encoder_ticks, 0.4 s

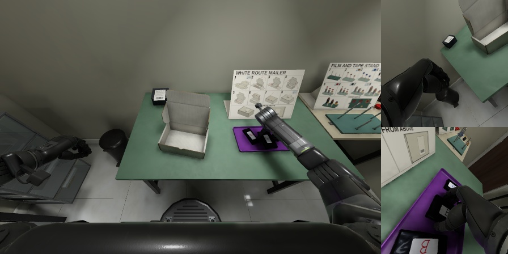R joints 38 42 -44 75 18 -96 104, 490 -451 19, 0 -1 -100, 8 -100 1, 73, tips 16 2 125, 21 92 126, 4 89 126, -13 88 122, -27 88 109. L joints 43 119 -76 137 29 -10 62, 288 398 202, 20 -4 -98, -96 20 -21, 0, tips 14 -44 124, 22 -53 126, 4 -50 126, -12 -51 122, -27 -53 109. Torso joints 358. Base. Head 0 52. Camera 68 0 643, 62 0 -79, 0 -100 0
2481,2524,1551,2905,2250,959,3235,73,16,2,125,21,92,126,4,89,126,-13,88,122,-27,88,109,2532,3408,1184,3609,2376,1931,2749,0,14,-44,124,22,-53,126,4,-50,126,-12,-51,122,-27,-53,109,358,0,0,2048,2047,2634

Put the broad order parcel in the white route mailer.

2481,2523,1552,2905,2249,958,3235,74,15,0,125,21,87,126,4,90,126,-13,89,122,-27,76,109,2532,3408,1184,3609,2375,1931,2749,0,16,-48,123,21,-51,124,4,-49,125,-12,-51,122,-27,-54,109,358,0,0,2048,2049,2634
